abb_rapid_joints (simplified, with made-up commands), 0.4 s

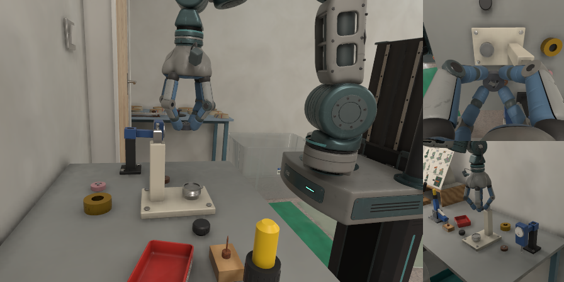R joints -50 66 1 106 0 72 29, 482 36 194, 1 0 -100, 70 -71 1, 30, tips 0 -24 157, 25 0 157, 0 25 157, -24 0 157. Torso joints 532. Base. Camera 564 603 297, -24 -94 -25, -97 23 6
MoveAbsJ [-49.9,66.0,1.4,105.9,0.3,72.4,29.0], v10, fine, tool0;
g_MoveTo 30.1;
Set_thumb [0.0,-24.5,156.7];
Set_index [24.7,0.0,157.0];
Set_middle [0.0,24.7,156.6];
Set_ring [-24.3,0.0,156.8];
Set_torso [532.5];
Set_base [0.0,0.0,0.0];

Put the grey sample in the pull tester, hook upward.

MoveAbsJ [-53.4,68.6,5.1,120.3,0.3,54.6,30.0], v300, fine, tool0;
g_MoveTo 15.2;
Set_thumb [0.0,-17.0,153.5];
Set_index [9.8,0.0,150.7];
Set_middle [0.0,10.8,150.6];
Set_ring [-9.7,0.0,150.6];
